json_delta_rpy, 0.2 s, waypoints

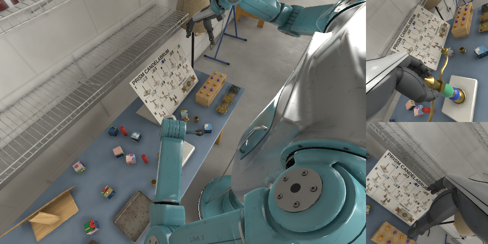R 479 -316 417, 0 0 -100, 100 0 0, 96, tips 15 -12 123, 21 106 124, 4 106 125. L 391 57 230, -1 0 -100, -76 65 0, 35, tips 15 -22 124, 24 -72 125, 6 -72 125. Base. Camera 145 347 875, 31 -46 -83, -85 -52 -3

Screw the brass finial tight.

{"right": {"position": {"x": -0.3, "y": -0.3, "z": -0.4}, "rotation": {"roll": 0.0, "pitch": 0.2, "yaw": -0.1}}, "left": {"position": {"x": 0.1, "y": -1.3, "z": 0.4}, "rotation": {"roll": 0.1, "pitch": -0.5, "yaw": 50.9}, "grip": 0.38, "thumb": {"thumb_x": 0.4, "thumb_y": 0.0, "thumb_z": 0.0}, "middle": {"middle_x": 0.0, "middle_y": -0.3, "middle_z": 0.2}}}
